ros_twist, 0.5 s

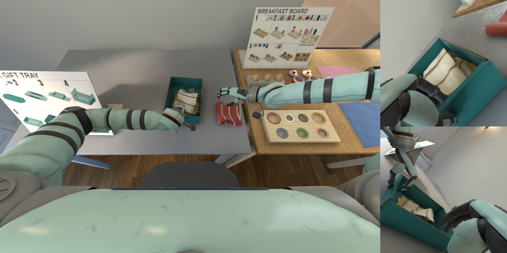R 459 -160 922, 20 36 -91, 46 79 41, 47, tips 13 9 105, 18 69 106, 3 69 106. L 411 41 850, 9 -1 -100, -99 9 -9, 4, tips 14 -30 104, 19 -47 105, 4 -47 106. Base. Head 0 60. Camera 96 -1 1403, 43 0 -90, 0 -100 0

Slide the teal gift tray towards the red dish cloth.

right_twist: {linear: {x: 0.000, y: 0.001, z: 0.000}, angular: {x: 0.00, y: 0.00, z: 0.00}}
right_gripper: {position: 0.047}
right_thumb: {thumb_x: 0.000, thumb_y: 0.000, thumb_z: 0.000}
right_index: {index_x: 0.000, index_y: 0.000, index_z: 0.000}
right_middle: {middle_x: 0.000, middle_y: 0.000, middle_z: 0.000}
left_twist: {linear: {x: -0.073, y: 0.028, z: 0.000}, angular: {x: 0.00, y: -0.01, z: -0.09}}
left_gripper: {position: 0.000}
left_thumb: {thumb_x: 0.000, thumb_y: 0.000, thumb_z: 0.000}
left_index: {index_x: 0.000, index_y: 0.000, index_z: 0.000}
left_middle: {middle_x: 0.000, middle_y: 0.000, middle_z: 0.000}
cmd_vel: {linear: {x: 0.000, y: 0.000}, angular: {z: 0.000}}
head: {pan: 0.00, tilt: 0.00}
